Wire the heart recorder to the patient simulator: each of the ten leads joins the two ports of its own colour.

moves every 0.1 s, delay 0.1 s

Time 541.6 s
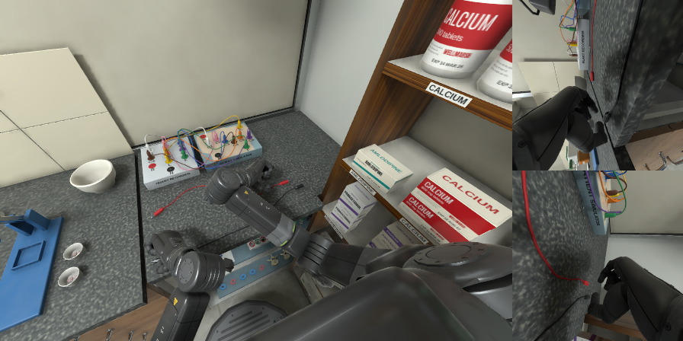C548 R513628352574567506499493600011t518529607i518566608m506543574r490540566l478540559e541624290 L434636294427567484528507404008t518470606i518437608m506457574r490460566l479461559e445633214

L501512499t500499500i500502500m500500501l500500501
L500511500500502500500t500496500i501505500
L500507500i501505500m500500501
Lt500496500l501500500
Li500501500
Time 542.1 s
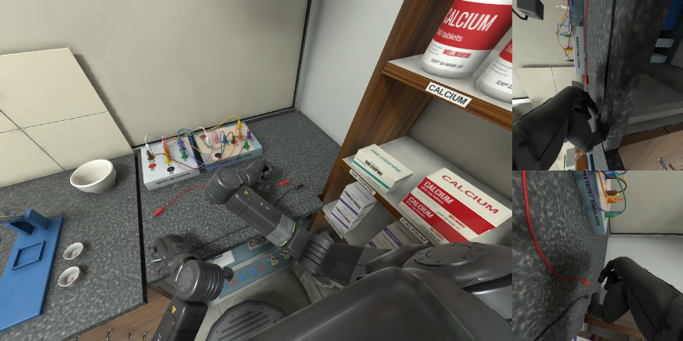C548 R513628352574567506499493600011t518529607i518566608m506543574r490540566l478540559e541624290 L434641294426567489522507403003t517467606i519441608m506457574r490460566l478461560e442633210

Lt501500499i500503498
Lt502497498i501506497m500500497r500500498l500500498
Lt502493496i502509495r500500497l500500497
Lm500500497l501500497
Lt501492497i501509496m500500497r500500497l501499497
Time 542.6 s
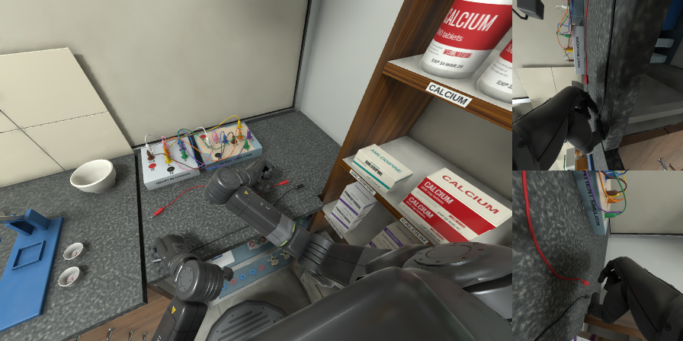C548 R513628352574567506499493600011t518529607i518566608m506543574r490540566l478540559e541624290 L434641294427567489522507403001t517466605i519442608m506457572r490460563l479461558e442633210

Lm500500497r500500497
Li501510495m500500497l500500498
Lt502492496m500500497r500500497l500500498
hold
L499500500m500500497r500499497l500499498
R501501499500501500500 L497497500
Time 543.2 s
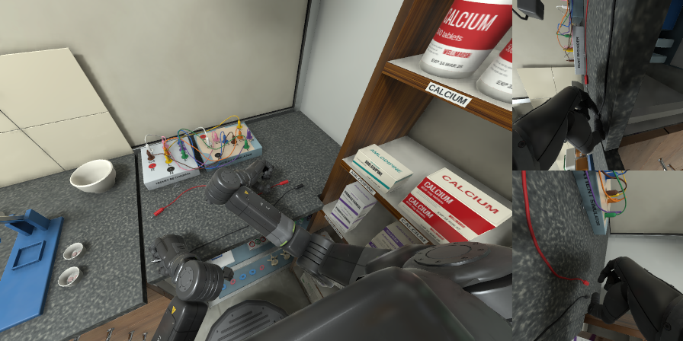C548 R513628352574567506499493600011t518529607i518566608m506543574r490540566l478540559e541624290 L434641294427567489522507403001t517466606i518442608m506457567r490460559l479460554e442633210

R503502497 L493493500500500500500m500500497r500499498l500499498
R506504495500502500500 L488489501t501493497i502508496m500499498r500499499
R508505494500503500500 L482487501500498500500t500496498i501505497r500499499
R511507493500505500500e503505489 L475489501500496500500t500497499i501505498m500499499r500498499l500499499
R512508492500505500500e503506486 L469493501500494500500
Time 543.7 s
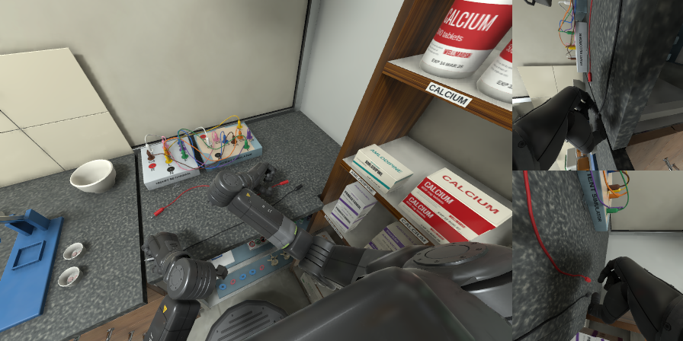C548 R516629350574567504501493600011t518529607i518566608m506543574r490540566l478540559e542625288 L430637295427567488523507403002t518466606i519442608m506456563r490459557l478459552e440632210

R512509491500505500500e504507485 L466496501500493500500t500497498
R512509491500505500500e505506487 L466497501500492500500m500500501
R511507492500504500500e504505489 L471498501500493500500
R510505493500503500500 L476497501500494501500
R507504495500502500500 L483498501500496500500
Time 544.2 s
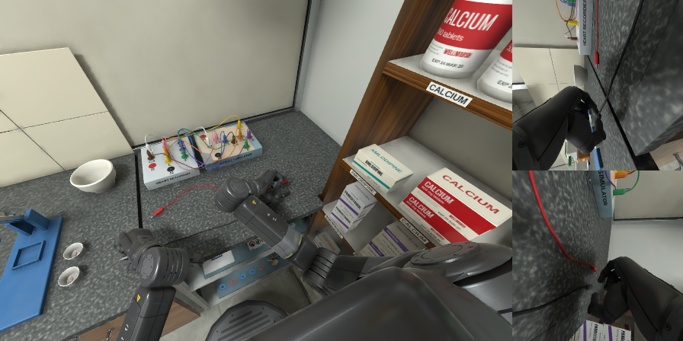C548 R522634346574567497510493599011t518529607i518566608m506543574r490540566l478540559e544628281 L414635295429567479534507406002t518466606i519443608m506455563r490457556l478458551e435632213

R505503497500502500500 L489499501500497500500
L494499501
L498499500
hold
hold
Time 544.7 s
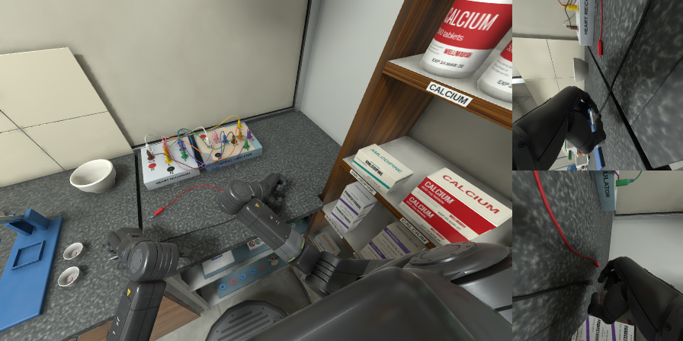C548 R524635344574567495513493599011t518529607i518566608m506543574r490540566l478540559e545629280 L408635295430567476538507408002t518466606i519443608m506455564r490457556l478458551e433632214

R500500501500498500500
R500501502500495500500t500501500i500499500
R500503503500492500500
R500505503500490500500
R500508503500490500500i500499500
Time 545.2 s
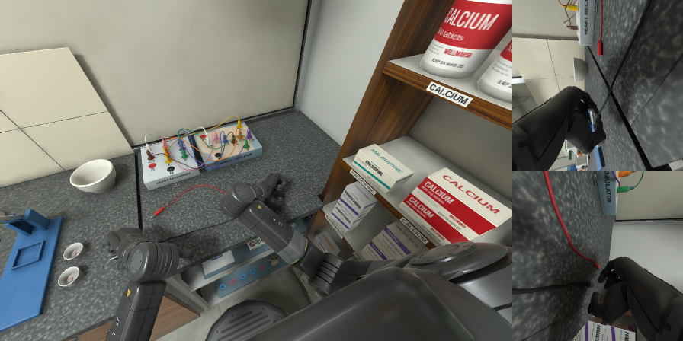C548 R524636345574567501505493600010t518529607i518565608m506543574r490540566l478540559e547629279 L408635295430567476538507408002t518466606i519443608m506455564r490457556l478458551e433632214

R500510503500492500500t500502500i500497500
R500511502t500504500i501495500
R500509501i501495500
R500506500t500503500i501495500
Rt500502500i500498500
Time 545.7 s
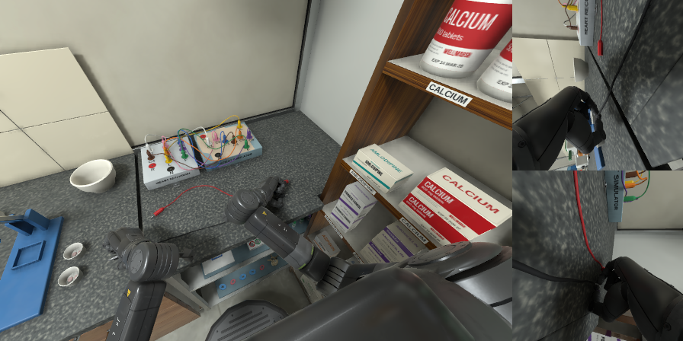C548 R524641346574567508496493600004t517533606i518561608m506543574r490540566l478540559e552630277 L408635295430567476538507408002t518466606i519443608m506455564r490457556l478458551e433632214

Rt501499500
Rt501501499i500496498m500500499r500500499l501500499
Rt502504497i501493496m500500497r500500497l501500497
Rt502507496i501491495
Rm500500497r500500497
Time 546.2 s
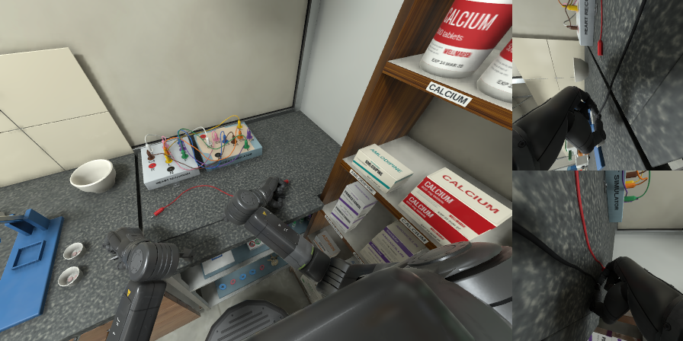C548 R524641346574567508496493600002t517534605i518558607m506543572r490540564l479540558e552630277 L408635295430567476538507408002t518466606i519443608m506455564r490457556l478458551e433632214

Rt502508497i502491496m500500497r500500497l501500498
Rm500500497l501501498
Rm500500497r500500497l500501498
Ri501490495m500500497r500501497l500500498
hold
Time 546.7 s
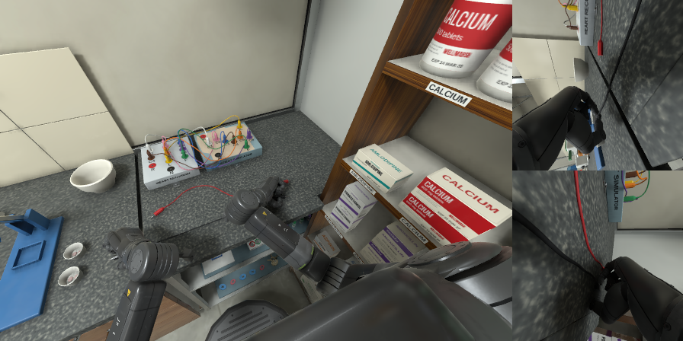C548 R524641346574567508496492600001t517535605i519558608m506543568r490540560l479541554e552630277 L408635295430567476538507408002t518466606i519443608m506455564r490457556l478458551e433632214

Rm500500497r500501498l500501498
hold
hold
Ri502490495m500501498r500501498l500501498
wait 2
R499494501500499502500t501508497m500501499r499502499 L501490502501500499500
R498486502501497505500 L502478505503500497500
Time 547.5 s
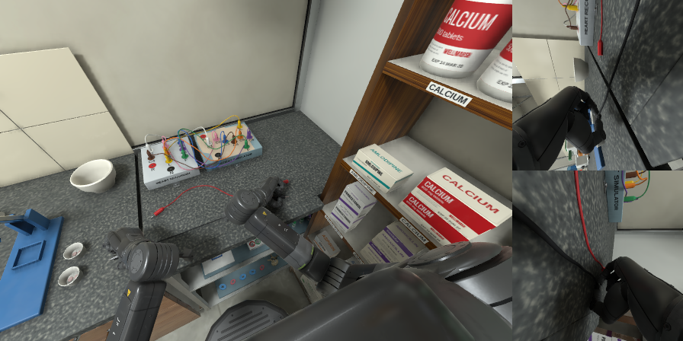C548 R524641346574567508496492600002t517535605i518558608m506544563r490542556l478542551e552630277 L408635295430567476538507408002t518466606i519443608m506455564r490457556l478458551e433632214

R497480506503495510500t501507497i502491495 L503467510507501494500
R497480509504493513500t500504499i501494497 L504464515510503491500e500498522
R496481512505491515500t500503499i501495497 L504466519513504488500e500497524
R495482513505490516500m500500501r500500501l500500501 L503470522513504487500
R491483515504491516500 L503476525512503486500
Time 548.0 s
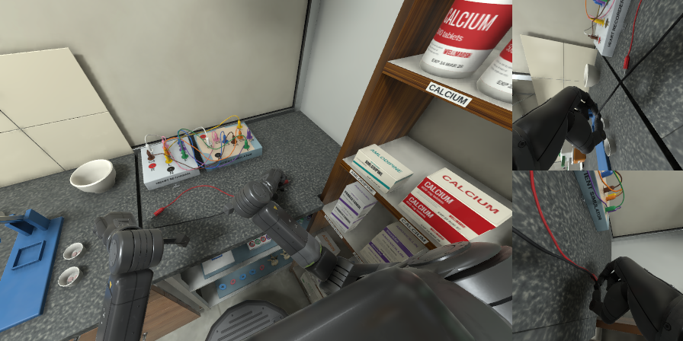C548 R521633350559578519487486598002t517534606i518558608m506545562r490543555l478542551e555630277 L410621301438578488537515408002t518466606i519443608m506455564r490457556l478458551e434631224

R488482517503492517500e504497508 L503479528511502485500e499494530
R483482519502493517500e505494518 L503483529510501484500t499497498l501500501e487490530
R479481521500494518500e501492523 L502484530509501483500e479487530
R475481522498496518500e492491525 L503486531507500483500e479485529
R472482522496497518500e489489527 L503488532506499482500e481484528
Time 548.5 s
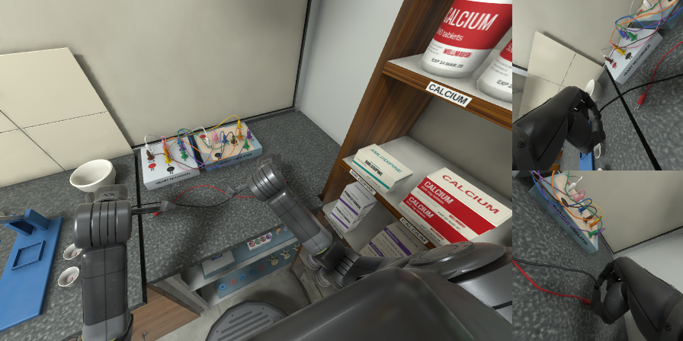C548 R513624359531591529480477595002t517534606i519558608m506545563r490543556l478542551e557628283 L413611316462592506539522410002t517466606i519443608m506455564r490457556l478458551e430627238

R471483522495499518500e487487528 L504490532506498482500i501505497e483484525
R471483521494500518500l501499500e489485530 L504492532506497482500t500496498i501506497m500500499e484484523
R470483520494501519500e491483530 L504493533506497482500t500497498i501505497l500500499e485484521
R472483519494502518500t500504498i501494497e490484526 L504494533505496482500t500496498i501506497e486484519
R472484518494502518500t500505497i501494496e490485523 L504495533505496483500t500495498i501507496e486484517
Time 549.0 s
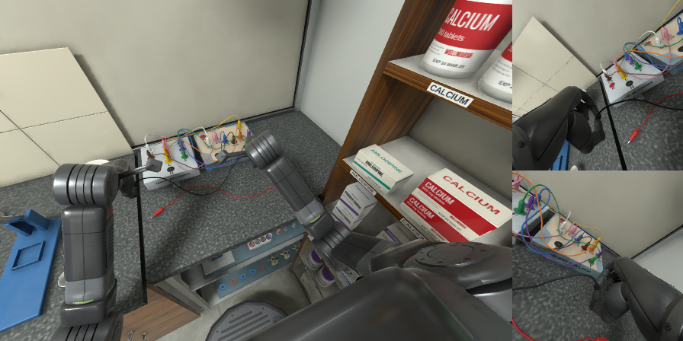C548 R497616370499598520486480597002t517534606i519558608m506545563r490543557l478542551e551621297 L416607333492599514548517414002t517466606i519442608m506455563r490457556l478458551e422619251

R471485518494502518500t500504498i501494497r500500499e488486519 L505497533505496483500t500494497e487485514
R472488517495502518500i501495497e492487517 L504499532506495483500t500493497i501508495e488487511
R472488516495502518500t499503498e496486517 L505500533507495483500t501492496i502509494e489488509
R474491516495502518500t499504498i501494497e498487514 L505503532508495483500i502510494e490490506
R473492516495502519500t499505498i501493496e497489512 L505505531508494484500e490491504
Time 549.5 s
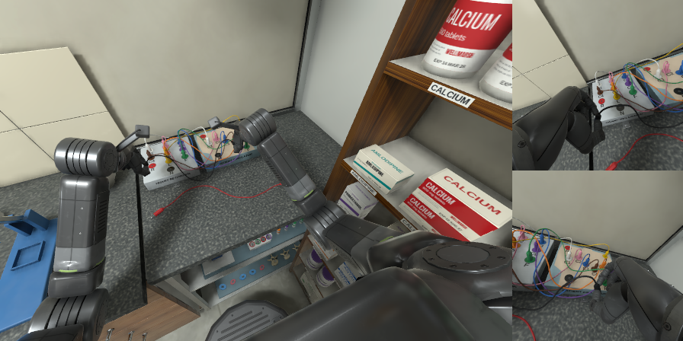C548 R481610379470595510494487599002t517534606i519558608m506545563r490543556l478541551e547613307 L420606351520595524559507420002t516466606i518442608m506455563r490457556l478458551e415611258

R474497514495502518500t500506497e496492508 L504508528509494485500e491494500
R474503513494501518500t501507497i502492495e497494506 L504512526510494485500e497500498
R476512512495501518500t501508496i502491494e499499501 L503517523511495485500e498504494
R479521510495501517500i502490494e499505495 L504522519511495486500e502508492
R487525505497501512500t501509496e502506494 L502522512508496490500
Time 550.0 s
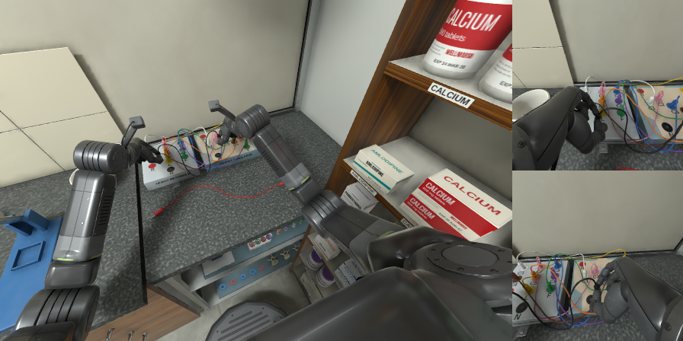C548 R467610387441581502500497600002t517534606i519558608m506545563r490543556l478541551e545609311 L423611366542581540568501427002t516466606i519443608m506455563r490457556l478458551e412609258

R494523502499500507500 L502520506505498494500
R500514500t500508497i502491495m500500499l500501499 L501512501t501493497i502508495
Rt500505498i502493496 Lt500496498i501506497
Rt501504498i501495497 Lt501497498i501505497
Rm500500501l501500501
